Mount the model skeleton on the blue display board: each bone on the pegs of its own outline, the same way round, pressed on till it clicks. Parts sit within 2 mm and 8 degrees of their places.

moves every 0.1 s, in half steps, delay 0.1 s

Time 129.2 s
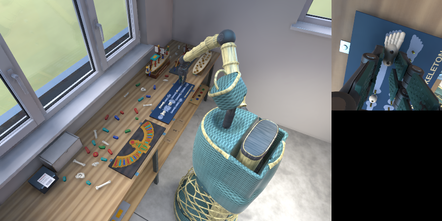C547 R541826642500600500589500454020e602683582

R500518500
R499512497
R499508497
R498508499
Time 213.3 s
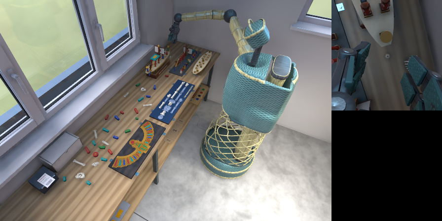C547 R518791764477596485447500585060e647718745

R501590522502464501500
R500588513500466500500
R501576509500470500500
R500562506502476501500
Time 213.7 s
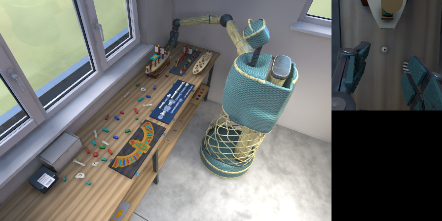C547 R518810770482596479426501567060e641730748

R501544504502484501500
R501528503500490500500e495522502
R502512501
hold
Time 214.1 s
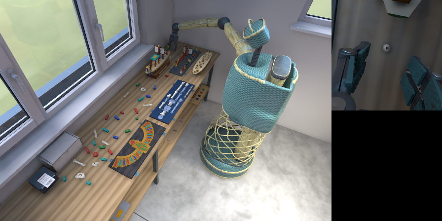C547 R518821771485596477417501556060e638736748

R501498498
hold
hold
hold
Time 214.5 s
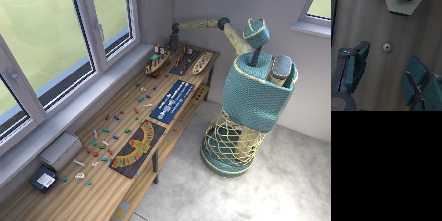C547 R518821771485596477417501556060e638736748

R493512485
R485524471501500503471
R482534468
R485536471500500500465
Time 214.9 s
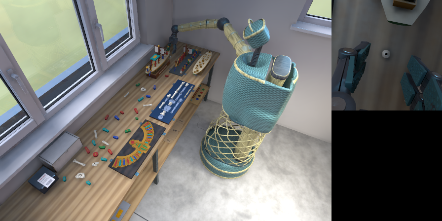C547 R516825768484596478417500556056e637737748

R488536479
R490534486
R494528492
R498522493
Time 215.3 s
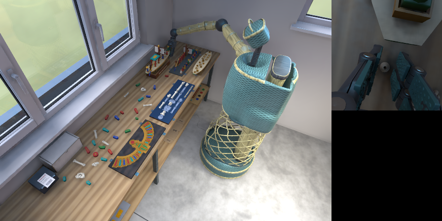C547 R514833764485596477417500556025e634739747

R499514496
R499508497
R498508499500500500488e504510501
hold
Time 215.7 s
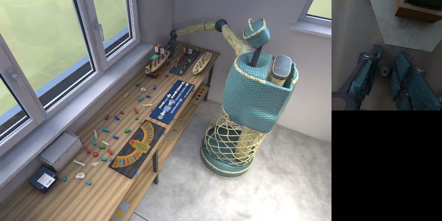C547 R514835763485596477417500556025e633740747

hold
hold
R500504500
R502492501499500502496
R503476503
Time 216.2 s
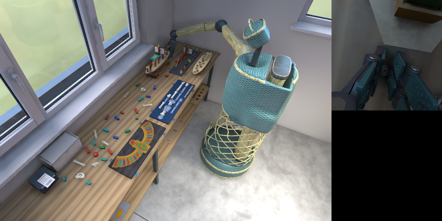C547 R514835763485596477417500556015e633741747

R507452509
R510434514
R511426517
R512426515e519474500
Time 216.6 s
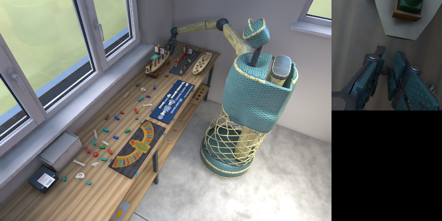C547 R515826766484596477417499556015e636737748

R510434514e515480501
R509448512e511484500
R504472506
hold
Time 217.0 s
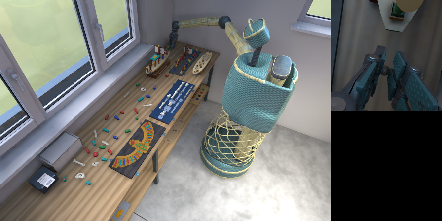C547 R517812769484596477417500556015e639732748

hold
hold
hold
hold
R501498498
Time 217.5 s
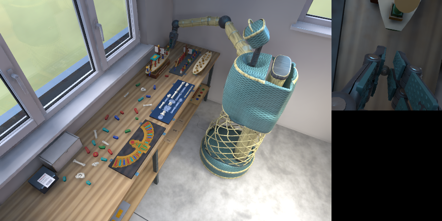C547 R517812769484596477417500556015e639732748

R501498496
hold
hold
hold
R498480499
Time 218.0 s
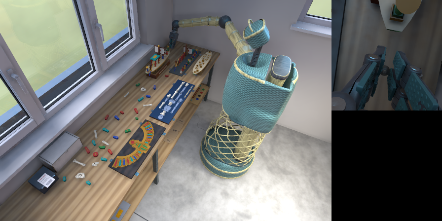C547 R518811769484596477417500556015e640732748

R499456497
R501424496
R502406488e511464493
R507414458501500498500e519462494
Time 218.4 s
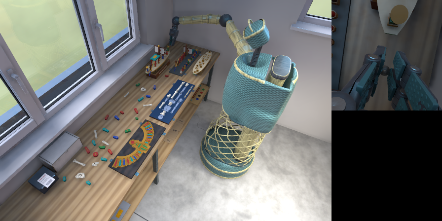C547 R518800769484596477417499556015e641728747

R510440423501498498500e527464497
R512468400e530470498
R514486390e528476499
R515498386498498499500e523482500
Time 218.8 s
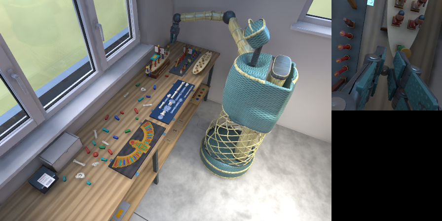C547 R520789752485596478417499556015e646720746

R514502388498496499500e518482498
R514508388e510486497
R514514388498498499500e506486496
R514520388e501490496
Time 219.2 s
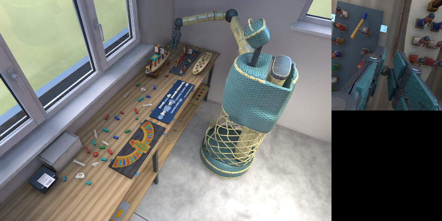C547 R523790728485596478416500554015e650716745

R514524388498498499500
R514526390500496500500
R514526390
R516526389498498499500e479488488
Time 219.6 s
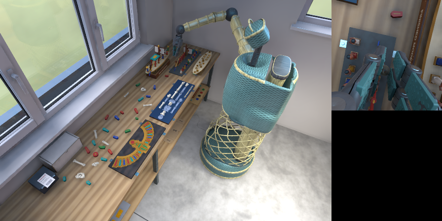C547 R526795704485596478415499553015e649712744

R515526391498498499500e474490489
R513528392e467486484
R513526392498498499500e462482480
R515528391e457482476
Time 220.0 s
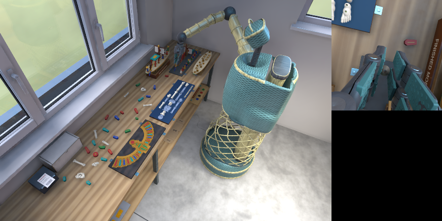C547 R529801680486596477414500552015e643709740

R515528391499498502500e452482472
R515528393499498502500e447482469
R515528393498496499500e443480465
R513528392e436480458
